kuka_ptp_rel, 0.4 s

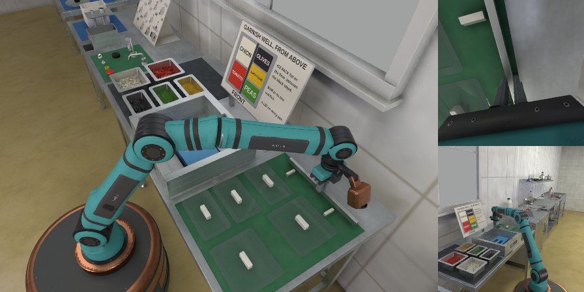R joints 12 29 69 0 82 60, 922 -180 28, 0 0 -100, 95 32 0, 12. Base. Camera 430 -716 887, 15 68 -72, 98 -22 0

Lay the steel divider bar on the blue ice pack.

PTP_REL {A1 -0.13, A2 -0.55, A3 -6.68, A4 0.03, A5 6.77, A6 -0.58}
GRIP(0.0)
